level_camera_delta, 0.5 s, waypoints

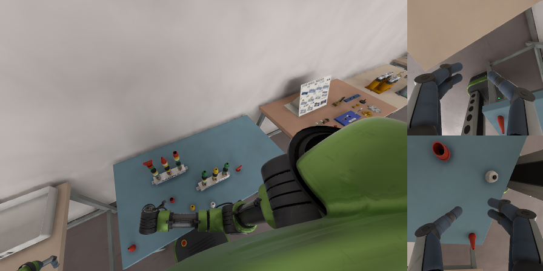R -239 870 91, 10 99 -9, 71 -13 -69, 45, tips 0 -32 145, 12 31 146, -12 30 147. L -689 874 -126, -2 99 -12, 16 12 98, 45, tips 0 32 145, 12 -31 147, -12 -31 147. Base. Camera 1788, 1 79 61, 100 -1 0

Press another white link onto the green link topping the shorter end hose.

R505499502500500501501t500500500i500500500m500500500 L505497502500500500501t500500500i500500500m500500500 B483382502
